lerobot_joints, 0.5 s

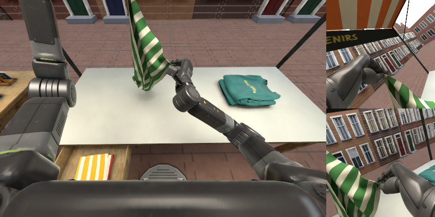R joints 42 21 -53 123 -27 -80 115, 523 -40 1158, 79 51 -34, 61 -68 40, 0, tips 12 42 124, 22 48 125, 1 51 126, -12 47 122, -28 49 109. L joints 76 23 -15 78 83 -60 -20, 607 128 1416, 50 -68 -54, -35 42 -84, 0, tips 13 -46 123, 23 -49 125, 4 -49 126, -13 -47 122, -27 -49 110. Torso joints 363. Base. Head 0 54. Camera 68 1 1445, 58 0 -81, 0 -100 0
{"right_j1.pos": 41.8, "right_j2.pos": 21.5, "right_j3.pos": -53.3, "right_j4.pos": 123.5, "right_j5.pos": -26.6, "right_j6.pos": -79.7, "right_j7.pos": 115.4, "right_grip.pos": 0, "right_thumb_x.pos": 11.6, "right_thumb_y.pos": 42.2, "right_thumb_z.pos": 123.8, "right_index_x.pos": 22.2, "right_index_y.pos": 48.0, "right_index_z.pos": 125.0, "right_middle_x.pos": 1.4, "right_middle_y.pos": 50.5, "right_middle_z.pos": 125.5, "right_ring_x.pos": -12.5, "right_ring_y.pos": 46.6, "right_ring_z.pos": 121.9, "right_little_x.pos": -27.9, "right_little_y.pos": 49.4, "right_little_z.pos": 109.3, "left_j1.pos": 76.1, "left_j2.pos": 23.1, "left_j3.pos": -14.9, "left_j4.pos": 77.7, "left_j5.pos": 82.6, "left_j6.pos": -60.4, "left_j7.pos": -20.3, "left_grip.pos": 0, "left_thumb_x.pos": 13.5, "left_thumb_y.pos": -46.0, "left_thumb_z.pos": 123.3, "left_index_x.pos": 23.0, "left_index_y.pos": -49.2, "left_index_z.pos": 125.3, "left_middle_x.pos": 3.9, "left_middle_y.pos": -48.7, "left_middle_z.pos": 126.4, "left_ring_x.pos": -12.8, "left_ring_y.pos": -47.3, "left_ring_z.pos": 121.8, "left_little_x.pos": -27.3, "left_little_y.pos": -49.0, "left_little_z.pos": 109.6, "t1.pos": 362.7, "forward.pos": 0.0, "left.pos": 0.0, "turn_left.pos": 0.0, "pan.pos": 0.1, "tilt.pos": 54.0}

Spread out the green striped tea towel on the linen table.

{"right_j1.pos": 53.4, "right_j2.pos": 30.8, "right_j3.pos": -50.9, "right_j4.pos": 121.1, "right_j5.pos": -10.5, "right_j6.pos": -74.3, "right_j7.pos": 101.0, "right_grip.pos": 0, "right_thumb_x.pos": 18.6, "right_thumb_y.pos": 71.8, "right_thumb_z.pos": 108.2, "right_index_x.pos": 18.4, "right_index_y.pos": 30.3, "right_index_z.pos": 116.7, "right_middle_x.pos": 4.5, "right_middle_y.pos": 40.7, "right_middle_z.pos": 120.5, "right_ring_x.pos": -12.5, "right_ring_y.pos": 46.6, "right_ring_z.pos": 121.9, "right_little_x.pos": -27.8, "right_little_y.pos": 50.2, "right_little_z.pos": 109.3, "left_j1.pos": 74.5, "left_j2.pos": 26.6, "left_j3.pos": -18.2, "left_j4.pos": 83.9, "left_j5.pos": 68.2, "left_j6.pos": -56.8, "left_j7.pos": -7.4, "left_grip.pos": 0, "left_thumb_x.pos": 16.3, "left_thumb_y.pos": -57.9, "left_thumb_z.pos": 118.6, "left_index_x.pos": 20.4, "left_index_y.pos": -39.4, "left_index_z.pos": 121.1, "left_middle_x.pos": 4.0, "left_middle_y.pos": -42.4, "left_middle_z.pos": 122.6, "left_ring_x.pos": -12.8, "left_ring_y.pos": -47.5, "left_ring_z.pos": 121.8, "left_little_x.pos": -27.3, "left_little_y.pos": -49.3, "left_little_z.pos": 109.6, "t1.pos": 363.0, "forward.pos": 0.2, "left.pos": 0.0, "turn_left.pos": 0.0, "pan.pos": 0.0, "tilt.pos": 53.9}
